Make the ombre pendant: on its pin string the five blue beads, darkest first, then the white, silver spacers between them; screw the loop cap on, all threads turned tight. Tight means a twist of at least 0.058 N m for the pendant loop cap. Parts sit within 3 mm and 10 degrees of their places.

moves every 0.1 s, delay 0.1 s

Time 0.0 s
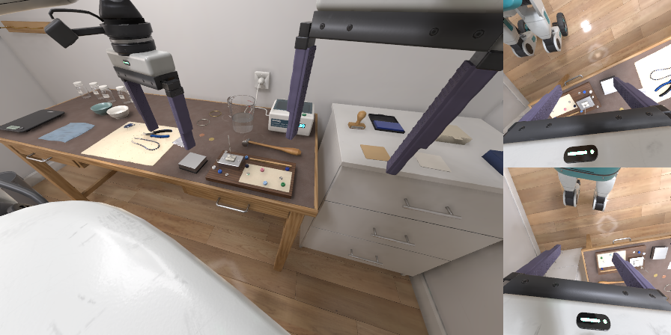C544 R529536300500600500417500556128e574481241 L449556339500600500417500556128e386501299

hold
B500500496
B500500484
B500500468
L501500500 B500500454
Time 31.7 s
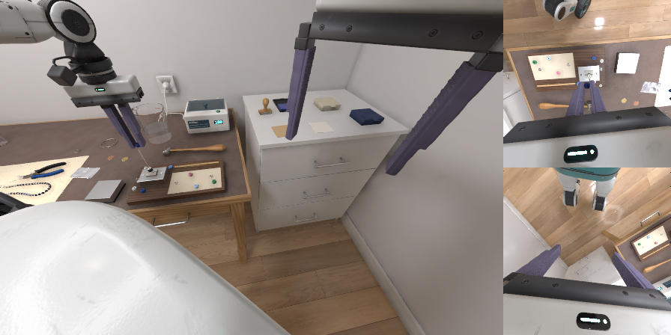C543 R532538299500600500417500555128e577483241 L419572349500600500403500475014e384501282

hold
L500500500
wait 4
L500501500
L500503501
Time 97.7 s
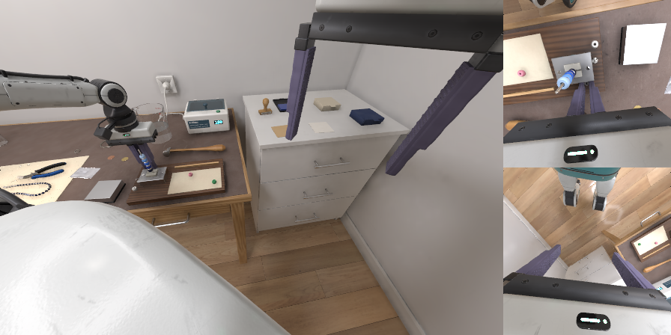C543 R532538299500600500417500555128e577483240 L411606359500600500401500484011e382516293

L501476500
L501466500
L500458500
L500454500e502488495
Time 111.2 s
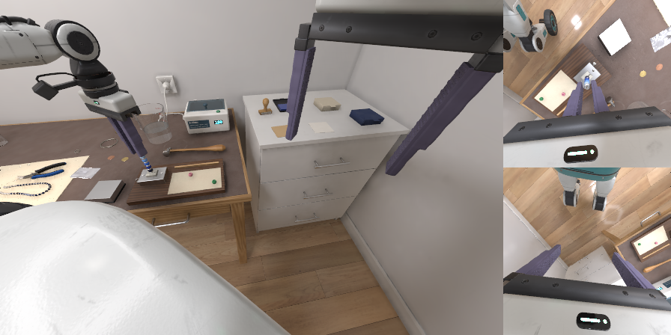C543 R532538299500600500417500555128e578483241 L418578348500600500410500543021e379511284

L496484498500503500500
L492483497500506500500
L486488495500510500500
L482496493500514500500
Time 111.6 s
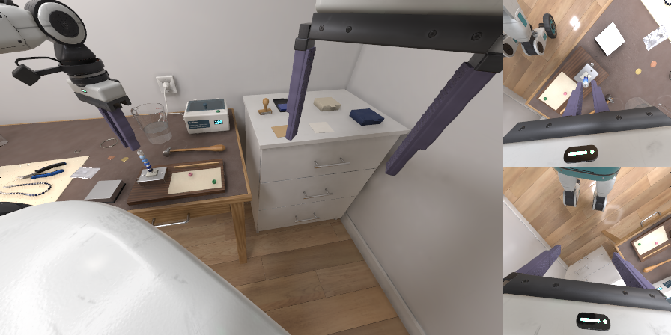C543 R532538299500600500417500555128e578483241 L414571347500600500414500551021e379509281

L481503493500517500500
L484507495500518500500
L488511496500517500500
L492515497500517500500
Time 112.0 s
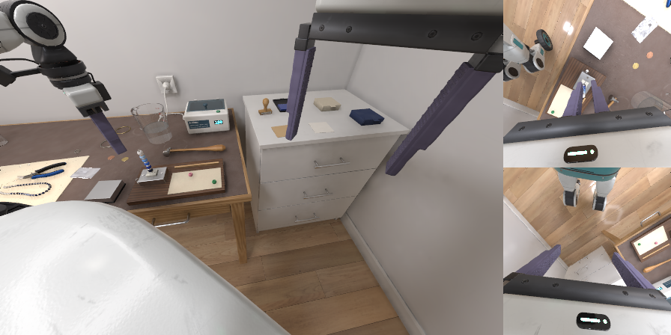C543 R532538299500600500417500555128e578483241 L407574345501600501431500572021e377510275

L496519498499517501500
L498522500500517501500
L499523500500517500500
L499522499500517500500
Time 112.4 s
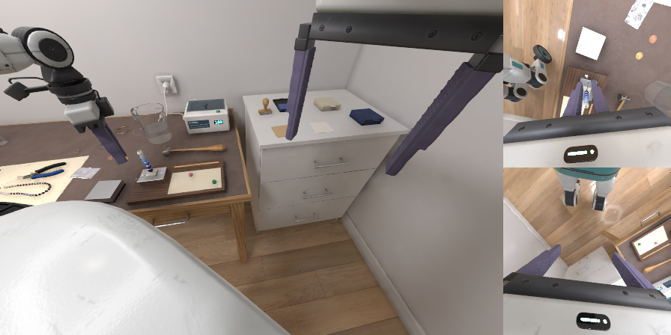C543 R532538299500600500417500555128e578483240 L406583344500600500452500588021e376512275

L499521499500516500500
L499520500500515500500
L499518500500513500500
L499516500500511500500
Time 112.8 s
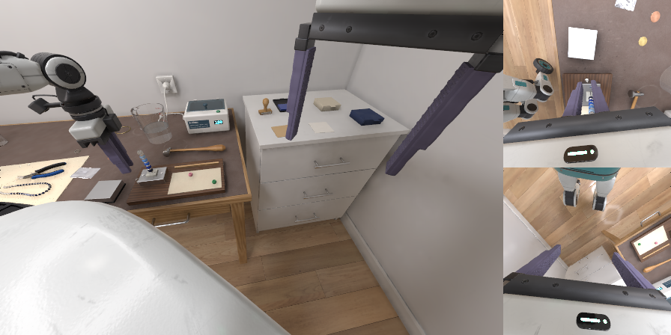C543 R532538299500600500417500555128e578483241 L405592344500600499473501596021e376514276

L500515500501509500500
L500515500501506500500
L500511500500503500500
L500507500
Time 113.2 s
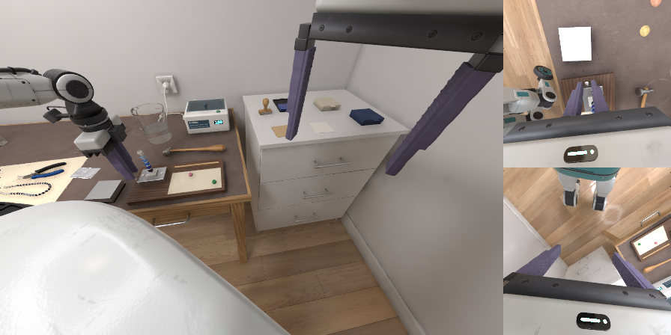C543 R532538299500600500417500555128e578483241 L405599344500600500483500599021e376515277

L500504500
hold
hold
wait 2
L499505499
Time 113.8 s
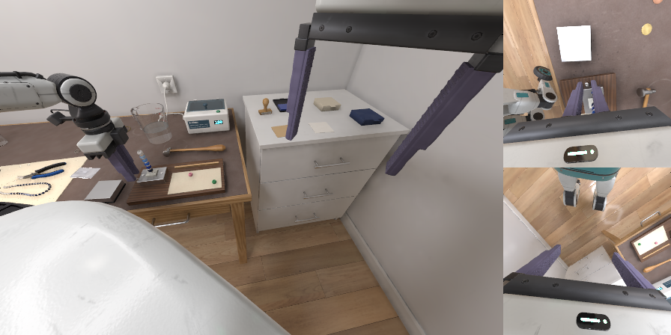C543 R532538299500600500417500555128e578483240 L405600344500600500483500599021e376515277

L499511499
L500513500500501500500
L500513500
L500509501
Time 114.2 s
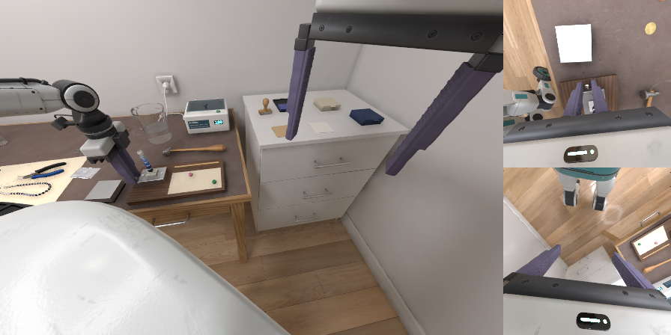C543 R532538299500600500417500555128e578483241 L405604344500600500484500599021e376516278

L500505500
L500502500
L500501500
hold
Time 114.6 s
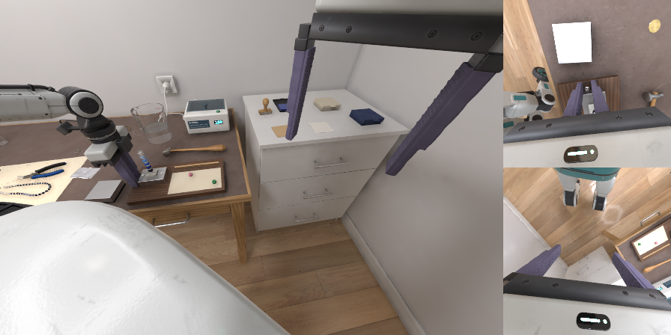C543 R532538299500600500417500555128e578483241 L405606344500600500484500599021e376516278

L500500500500500500479
hold
hold
hold
hold
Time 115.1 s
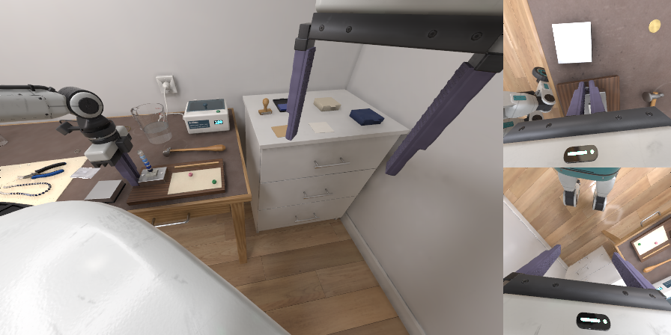C543 R532538299500600500417500555128e578483241 L405606344500600500484500599011e376516279

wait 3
L500494500
L500486500500499500500
L500474500500497500500
L500464500500495500500
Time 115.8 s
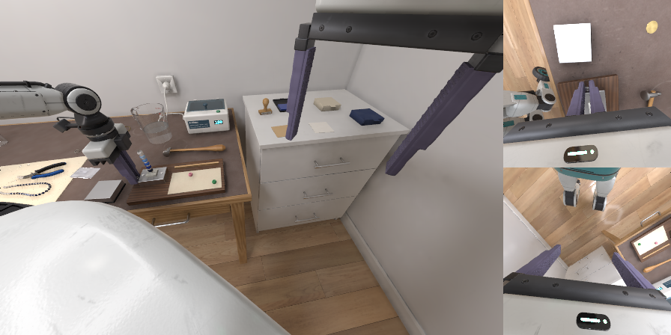C543 R532538299500600500417500555128e578483240 L405602344500600500483500599011e376515277

L501461500500490500500
L501462500500485500500
L500463500499483500500
L501465501499483500500
